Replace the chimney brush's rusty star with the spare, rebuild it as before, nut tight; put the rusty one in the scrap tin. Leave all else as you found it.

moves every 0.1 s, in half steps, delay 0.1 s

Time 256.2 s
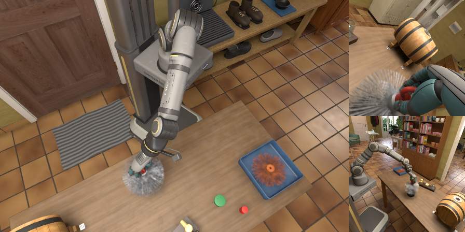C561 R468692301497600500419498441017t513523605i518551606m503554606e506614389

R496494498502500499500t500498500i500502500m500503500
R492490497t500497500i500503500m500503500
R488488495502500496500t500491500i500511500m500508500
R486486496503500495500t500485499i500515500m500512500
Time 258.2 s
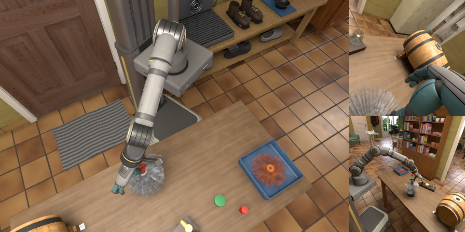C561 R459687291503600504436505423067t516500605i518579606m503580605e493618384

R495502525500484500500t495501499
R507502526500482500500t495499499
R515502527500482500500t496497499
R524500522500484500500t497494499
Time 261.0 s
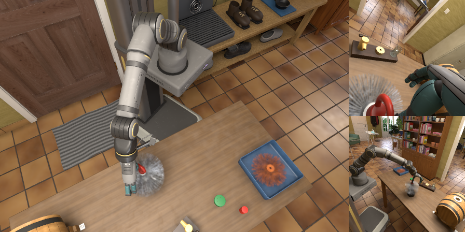C561 R463688293500600505493505400067t509500604i518580606m503580605e478615390

Rt504496499
Rt505497499
hold
Rt505498500
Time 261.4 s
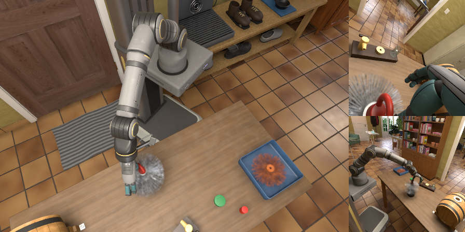C561 R463688293500600505494505400069t511498604i518580606m503580605e478615390

hold
hold
Rt504499500
R504498502t504500500
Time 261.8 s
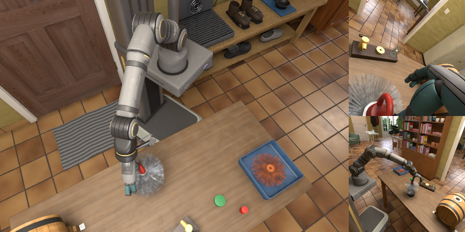C561 R463688293500600505494505400070t512497604i518580606m503580605e478615390

R509500508500498500500
R516500515500494500500t504500500
R526500517500492500500e496488517
R530500513500492500500t504500500
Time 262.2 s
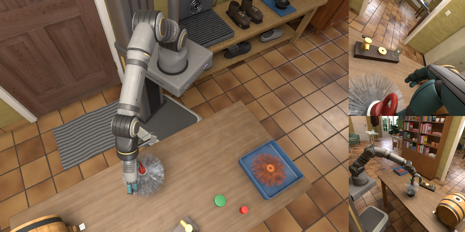C561 R464688295500600505496505400068t513499604i518580606m503580605e478614391

R534500505500492500500
R536500495500492500500
R532500485500490500500t503500501
R527500479500490500500t503501501
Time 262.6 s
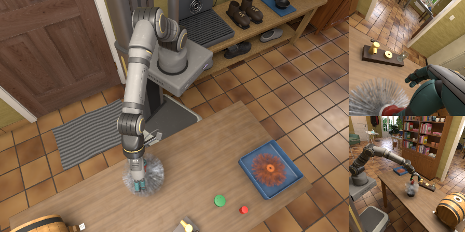C561 R470688296500600505502505400070t514497604i518580606m503580605e478613392

R517500474500490500500t502503501
R509500471500492500500
R498500470500492500500t500505501
R489500472500490500500t498506501
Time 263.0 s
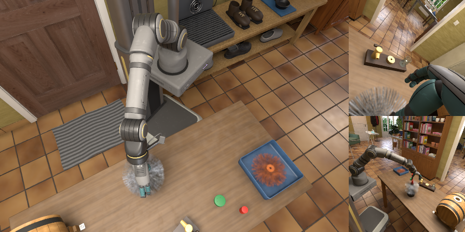C561 R473688291500600505508505400071t517496604i518580606m503580605e478616389

R481500482500490500500
R477500488500490500500t496506500
R475500498500490500500t495504500
R474500507500490500500t494503499
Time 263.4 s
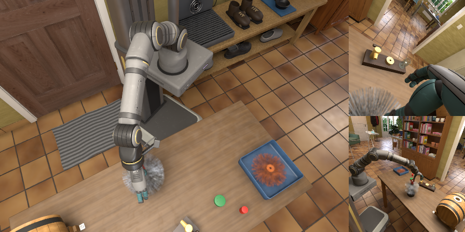C561 R470688288499600505514506401066t517501605i518580606m503580605e475620386

R478500517500490500500t494500499
R484500524500490500500t494498499
R494502529500490500500t496495499
R502502533500490500500t498493499
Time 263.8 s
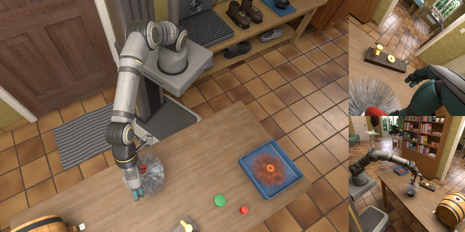C561 R466688290499600505520505402061t510506605i518580606m503580605e472621387

R513502531500490500500t501492500
R521500527500490500500t502492500
R527500519500490500500t504493500
R533500511500490500500t505496500
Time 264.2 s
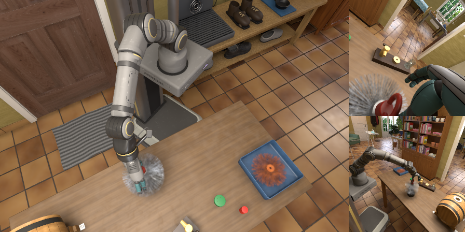C561 R468688296498600505526505404068t508498604i518580606m503580605e471617391

R535500501500490500500t506498500
R535500491500492500500t506500500
R530500482500492500500t506502500
R523500478500492500500t505504501
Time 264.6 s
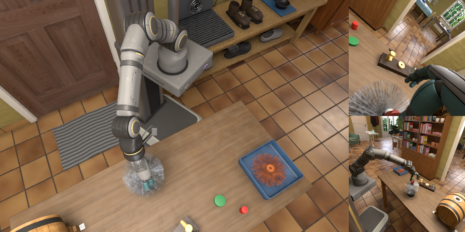C561 R473688296498600505532505405073t512494603i518580606m503580605e472616392

R512500474500490500500t503505501
R504500470500490500500t501505501
R495500473500490500500t500507501
R486500478500490500500t498507501
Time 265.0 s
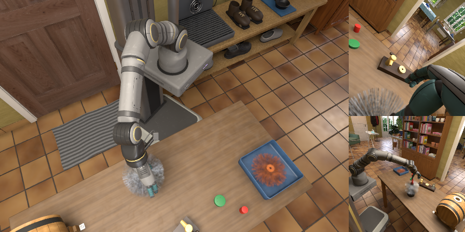C561 R475688291498600505538505408072t517495604i518580606m503580605e472620388

R480500486498490501500t497506501
R473500494500490500500t496504500
R473502505500490500500t494502500
R472502514500490500500
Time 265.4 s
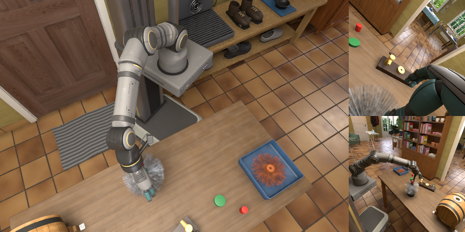C561 R472688289498600505544505410064t517503605i518580606m503580605e470625385

R480502523500490500500t494497500
R487502527500490500500t496495499
R496500532500490500500t498493499
R506500534500490500500t500493499
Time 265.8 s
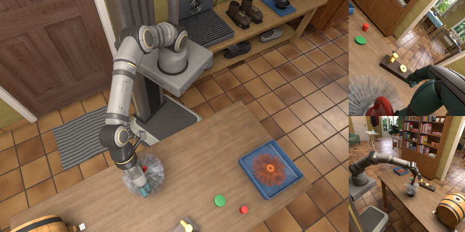C561 R469688292497600505549506413063t509504605i518580606m503580605e468624386

R516500531500490500500t502493499
R524500524500490500500t503494499
R532500515500490500500t505496500
R533500508500492500500t506498500
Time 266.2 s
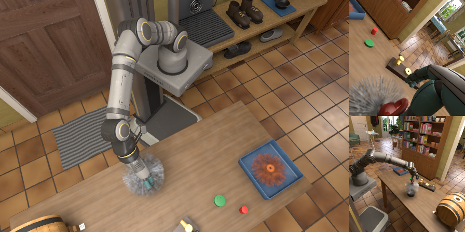C561 R471688297497600504555505416070t508497603i518580606m503580605e466621390

R525498502t506500501
R516498500500498500500t506502501
Rt505503501
Rt504505501
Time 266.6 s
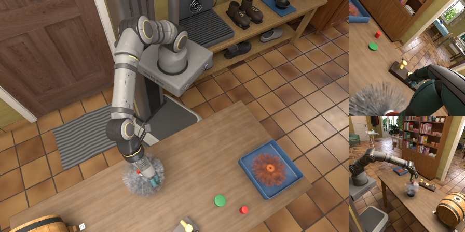C561 R475688298497600504557505418073t513494604i518580606m503580605e467620391

Rt502506501
Rt501506501
Rt499506501
Rt499506501
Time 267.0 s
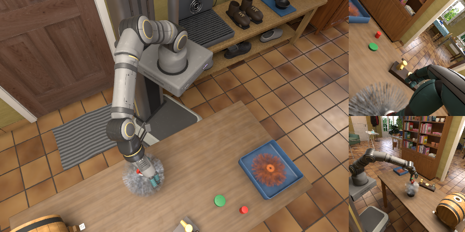C561 R475688298497600504557505418071t516496604i518580606m503580605e467620391

Rt498506501
Rt498506501
Rt497503500m500497500
R494504505t497501500i500494499m500492500
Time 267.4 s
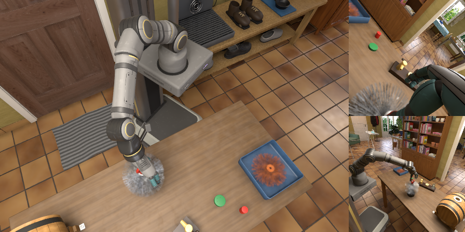C561 R475688298497600504557505418069t515498605i518580606m503580605e467620391

R482508513t498500500i500490499m500488500
R467514520496500495500i500490500m500488500
R459518523492500494500i500489500m500493500
R466518519492500494500t500506500i500498500m500501500
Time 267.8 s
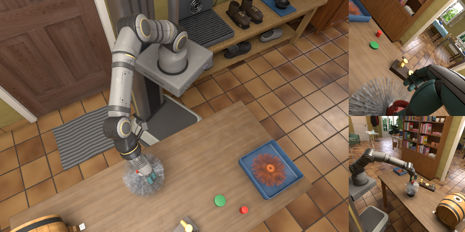C561 R471690300498600503557503418057t513498605i518569605m503567605e466619392

R484516509t500501500i500499500m500499500
Rt500506500i500497500m500496500
Rt500509500
Rt500511500
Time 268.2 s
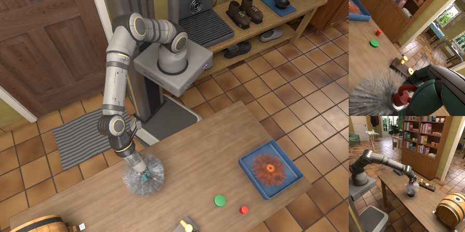C561 R468693302500600500557500418049t513503605i518565605m503564605e462620395

Rt500511500
Rt500503500i500496500m500498500
Ri500499500m500500501
Rt499504500i500498500m500498500
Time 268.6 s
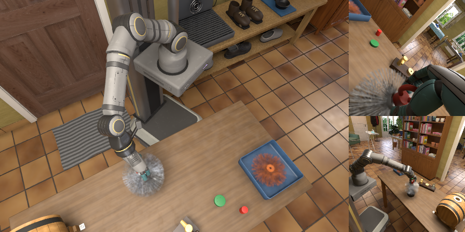C561 R468692302500600500557500418036t513513605i518561605m503562605e462620395

Ri500495500m500495500
Rt500506500m500494500
Rt500506500i500495500m500495500
Rt500506500i500495500m500495500
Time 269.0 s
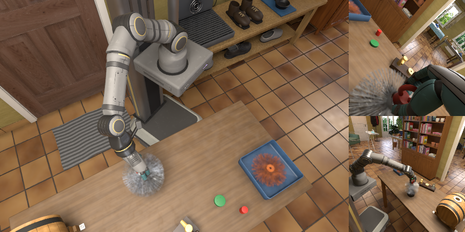C561 R468692302500600500557500418027t513517605i518557605m503557605e462620395

Rt500506500i500495500m500494500
Rt500506500i500495500m500495500
Rt500501500i500499500m500494500
Rt501509497i499494498m500497498
Rt502518494i499489496m500495497
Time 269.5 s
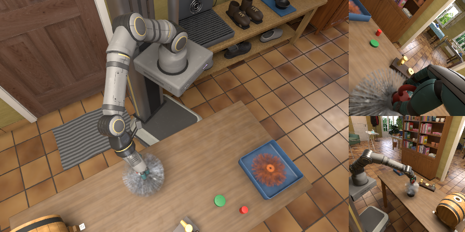C561 R468692302500600500557500418018t513522605i518553606m503552606e462620395

Rt502526490i499484494m501493496
Rm501492496
Ri499484494m501491496
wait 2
R500498500500526500500
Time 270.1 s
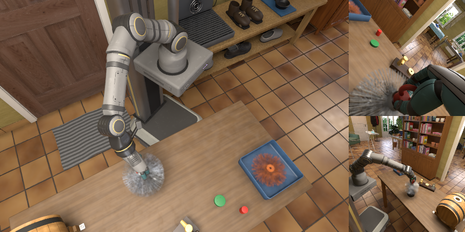C561 R468693302500600500557500418015t513524604i517551605m504552605e462620395

R500498500500550500500
R500498500501568502500
R500498500501572502500
R500498500501574502500
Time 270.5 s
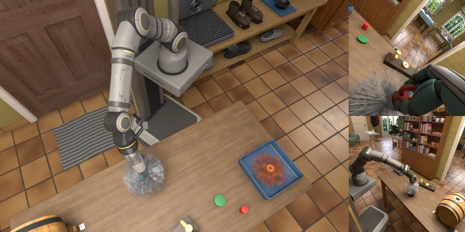C561 R468693302500600500536500407015t513524604i517551605m504552605e467615397

R500498500498574501500
R500500500498574501500
R500500500500574500500
R500498500500574500500
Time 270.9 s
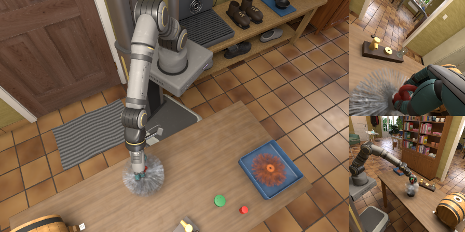C561 R468693302500600500490500400015t512524604i517551605m504552605e482609396

R498498501500574500500
R498498501501574502500
R498498501501574502500
R498498501501574502500e570532474
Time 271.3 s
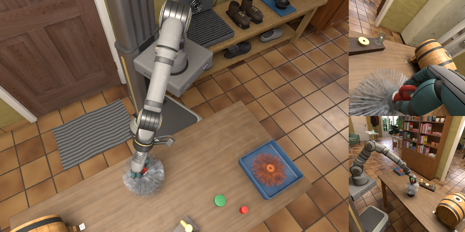C561 R468693302501600500447500415015t511524604i517551605m504553605e499610392

R498498501501574502500
R497498503501574502500t506523492
R498496504501570502500
R501498504501550502500t507524491i500486494m500489495
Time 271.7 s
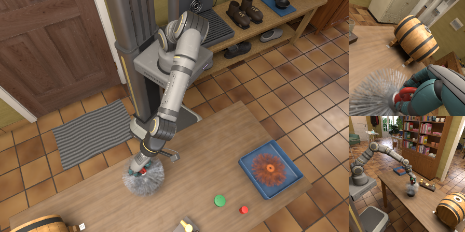C561 R468693301500600500415500447015t510524604i517550605m504553605e511617387

hold
R504498502
hold
Rt508523491i497488495m500486494
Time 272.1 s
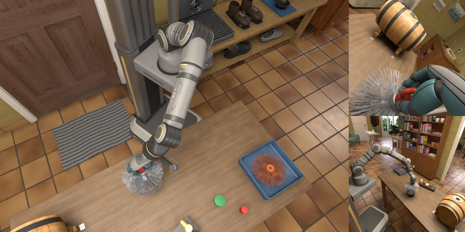C561 R467693302499600500406499467014t510525604i520549605m504555606e514621384

Rt506517494i498491496m500489496
R503498500499500498500t502506499i500497499m500496499
R503498503t498499500i501500500m500501500
Rt495496501i501502501
R501498504502500499500t496496500i500503500m500501500
